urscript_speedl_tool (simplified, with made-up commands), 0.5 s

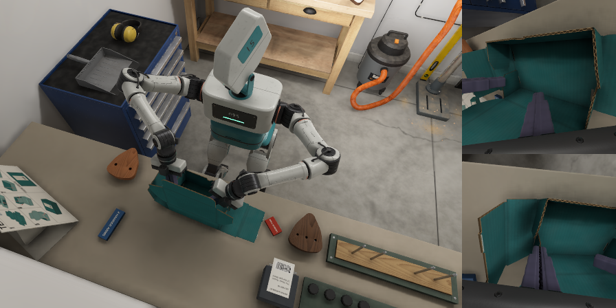R -202 1081 481, 4 94 -34, 92 -17 -36, 2. L -78 1074 419, -64 77 0, 74 61 -29, 0. Base. Camera 1151, 2 85 52, 100 -3 0

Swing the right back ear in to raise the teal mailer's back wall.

right: speedl(in_tool([0.000, 0.000, 0.000, 0.00, 0.00, 0.00]), a=5)
right: rq_move(255)
left: speedl(in_tool([0.013, -0.012, -0.094, -0.34, -0.17, -0.89]), a=5)
left: rq_move(183)
set_base([0.000, 0.000, 0.000])
